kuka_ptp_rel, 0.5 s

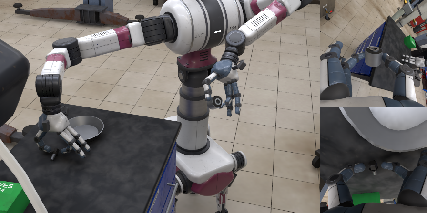R joints 119 106 71 83 81 85 108, 327 -747 5, 18 -9 -98, 64 76 5, 35, tips 0 -28 128, 23 102 129, 0 25 130, -23 102 129. L joints 122 -1 68 101 50 32 36, 505 -245 153, 50 -68 -54, -41 -73 54, 34, tips 0 27 144, 23 -78 145, 0 -25 146, -23 -78 145. Torso joints 258. Camera 1372 -939 824, -74 41 -54, 49 87 0

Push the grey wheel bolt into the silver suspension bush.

R: PTP_REL {A1 -0.04, A2 0.00, A3 -0.44, A4 -0.10, A5 0.07, A6 -0.48, A7 -0.03}
R: GRIP(33.2)
R: SET_thumb({thumb_x 0.0, thumb_y -2.4, thumb_z 1.3})
R: SET_index({index_x 0.0, index_y 1.7, index_z -1.5})
R: SET_middle({middle_x 0.0, middle_y 3.2, middle_z 2.2})
R: SET_ring({ring_x 0.0, ring_y 1.6, ring_z -1.5})
L: GRIP(19.2)
